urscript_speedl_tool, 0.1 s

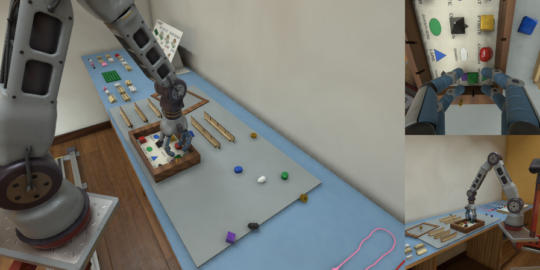R -102 571 622, -1 100 0, 85 1 53, 32, tips 18 -24 147, 18 24 147, -18 24 146, -18 -24 147. Base. Camera 1402, 0 63 77, 100 0 0

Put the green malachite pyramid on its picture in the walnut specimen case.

speedl(in_tool([-0.005, -0.020, -0.013, 0.06, -0.08, -0.57]), a=5)
rq_move(193)
set_thumb([0.000, 0.021, 0.000])
set_index([0.000, -0.013, -0.002])
set_middle([0.000, -0.009, -0.002])
set_ring([0.000, 0.020, 0.000])
set_base([0.000, 0.000, 0.00])
